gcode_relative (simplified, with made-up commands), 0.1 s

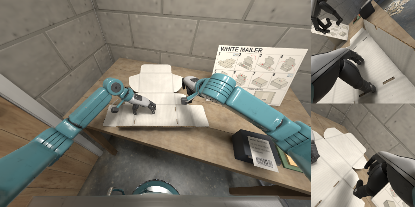R 522 -140 134, 21 2 -98, 97 13 21, 26, tips 16 19 106, 16 75 107, 7 44 74. L 496 65 18, 2 -2 -100, -12 99 -2, 82, tips 14 -1 125, 21 -99 125, 4 -98 126. Base. Head 0 52. Camera 157 0 520, 62 0 -78, 0 -100 0

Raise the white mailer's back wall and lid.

T1 G91 G1 X18.2 Y-9.3 Z-3.4 A0.0 B1.4 C0.5 S25.6
T2 G91 G1 X-0.4 Y-0.1 Z1.6 A0.0 B0.0 C0.0 S85.3
T2 M100 (thumb) 0.5 1.4 0.1
